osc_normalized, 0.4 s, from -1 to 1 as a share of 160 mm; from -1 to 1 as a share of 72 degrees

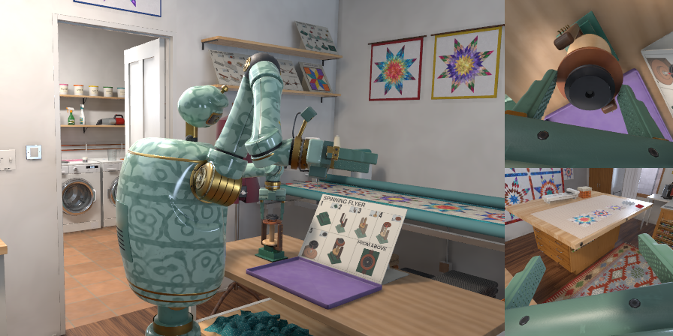R 237 -613 1327, 82 -56 -12, -52 -82 25, 110. L 523 340 1001, 0 0 -100, 85 -52 0, 72. Base. Camera -362 -1344 1411, 42 90 -11, 91 -42 2

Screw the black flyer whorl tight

[0.000, 0.000, 0.000, 0.000, 0.000, 0.000, -1.00, 0.002, -0.002, -0.002, -0.003, 0.006, 0.712, -0.31, 0.000, 0.000, 0.000]
